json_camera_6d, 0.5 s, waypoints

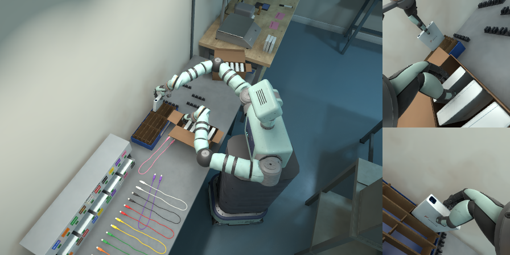R -211 -195 1594, -18 62 76, -88 -45 17, 18, tips 13 24 105, 20 53 106, 5 54 105. L -15 -22 1552, -1 59 81, 88 39 -27, 22, tips 13 -23 105, 20 -57 105, 6 -57 105. Base. Camera 1348, 3 -58 -81
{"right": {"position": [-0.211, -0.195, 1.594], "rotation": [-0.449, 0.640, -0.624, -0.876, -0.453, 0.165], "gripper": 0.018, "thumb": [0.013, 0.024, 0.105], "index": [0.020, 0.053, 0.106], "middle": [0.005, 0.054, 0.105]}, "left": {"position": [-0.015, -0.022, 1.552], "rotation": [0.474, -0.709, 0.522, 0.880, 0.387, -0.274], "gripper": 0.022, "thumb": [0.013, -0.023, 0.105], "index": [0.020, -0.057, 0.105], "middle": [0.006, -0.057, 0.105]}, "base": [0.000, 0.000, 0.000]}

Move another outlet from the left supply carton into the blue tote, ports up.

{"right": {"position": [-0.224, -0.189, 1.599], "rotation": [-0.454, 0.682, -0.573, -0.888, -0.396, 0.233], "gripper": 0.003, "thumb": [0.015, 0.039, 0.100], "index": [0.019, 0.044, 0.103], "middle": [0.005, 0.049, 0.103]}, "left": {"position": [-0.017, -0.020, 1.553], "rotation": [0.475, -0.709, 0.521, 0.880, 0.388, -0.275], "gripper": 0.004, "thumb": [0.013, -0.034, 0.102], "index": [0.020, -0.053, 0.104], "middle": [0.005, -0.051, 0.104]}, "base": [0.000, 0.000, 0.000]}
